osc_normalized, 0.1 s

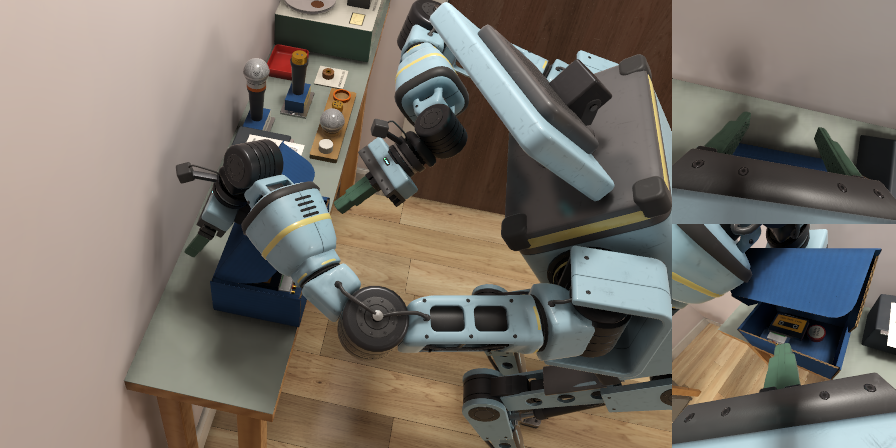R 504 90 158, 68 46 -58, 56 -83 0, 0. L 741 154 99, 46 0 -89, -1 -100 0, 90. Base. Camera 425 944 1093, 7 -65 -76, -98 -19 7

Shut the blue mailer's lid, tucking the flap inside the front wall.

[-0.026, 0.081, -0.116, 0.000, 0.000, 0.000, 1.00, 0.000, 0.000, 0.000, 0.000, 0.000, 0.000, -0.63, 0.000, -0.002, -0.001]
